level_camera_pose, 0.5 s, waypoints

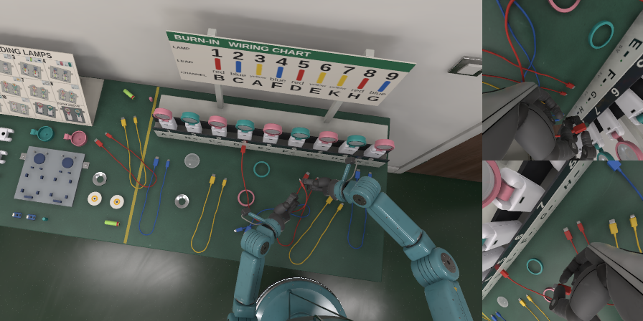R 200 1215 233, -95 24 19, 25 97 5, 1, tips 18 34 107, 18 57 109, 6 44 67. L 189 1216 196, 63 -19 75, -26 -97 -3, 9, tips 18 -30 106, 18 -64 108, 6 -44 74. Base. Camera 1357, 1 97 24, 100 -1 0
R550804308405524519525597505001t500500500i500500500m500500500 L547804299563481575474403497009t500500500i500500500m500500500 B500500500

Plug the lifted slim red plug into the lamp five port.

R550804308405524519525597505000t500504498i500497499 L553802307543473586469406486009m500500499
